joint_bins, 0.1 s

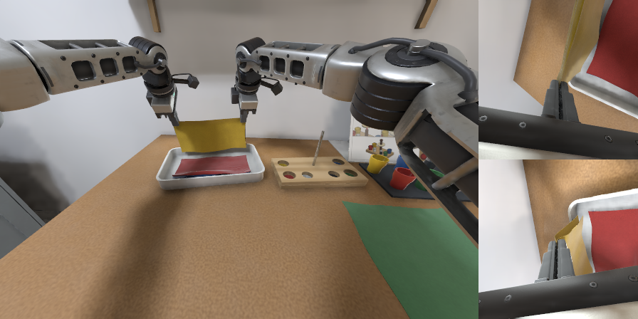R joints 114 7 -110 43 -78 71 -55, 677 -92 156, 50 1 -87, -87 -1 -50, 2. L joints 115 14 -110 49 -80 71 -55, 674 139 154, 50 1 -87, -87 0 -50, 2. Torso joints 229. Base. Head -7 31. Camera 129 -11 324, 85 -10 -52, -12 -99 0

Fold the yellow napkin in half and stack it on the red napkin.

128 128 128 128 128 128 128 10 128 128 128 128 128 128 128 10 128 128 128 128 128 128
